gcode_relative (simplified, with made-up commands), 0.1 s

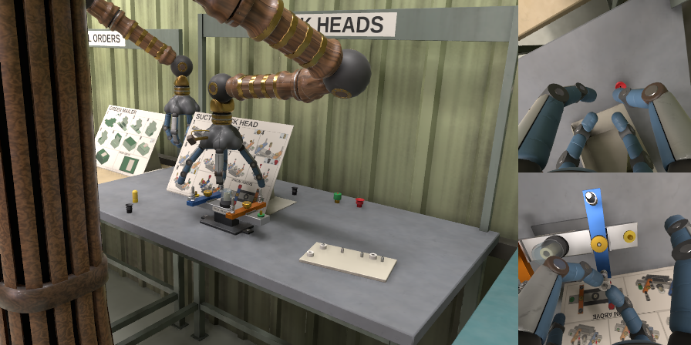R 475 -4 102, 0 0 -100, 80 60 0, 13, tips 0 -16 163, 121 0 174, 0 16 163, -121 0 174. L 686 396 138, 0 0 -100, 93 36 0, 42, tips 0 31 179, 31 0 178, 0 -30 179, -30 0 179. Base. Camera -524 -940 507, 76 60 -26, 63 -78 3

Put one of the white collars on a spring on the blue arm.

T1 G91 G1 X0.0 Y0.2 Z-1.4 A0.0 B0.0 C0.0 S0.0
